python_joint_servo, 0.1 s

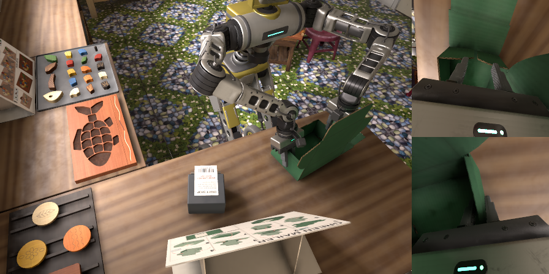R joints 106 37 -125 109 71 -54 76, 483 -154 41, 35 3 -93, 7 -100 -1, 20. L joints 92 22 -97 90 -91 83 -19, 473 61 86, 5 0 -100, 100 6 5, 50. Torso joints 282. Base. Camera 854 -690 867, -57 30 -77, 46 89 0
right.servo_j([1.844, 0.641, -2.189, 1.900, 1.248, -0.939, 1.320])
right.gripper.move(0.020)
left.servo_j([1.610, 0.390, -1.693, 1.568, -1.585, 1.446, -0.326])
left.gripper.move(0.050)
torso.move(0.282)
base.move(0.000, 0.000, 0.000)

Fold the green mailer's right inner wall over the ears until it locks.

right.servo_j([1.851, 0.643, -2.188, 1.900, 1.256, -0.945, 1.309])
right.gripper.move(0.008)
left.servo_j([1.604, 0.389, -1.697, 1.566, -1.588, 1.441, -0.326])
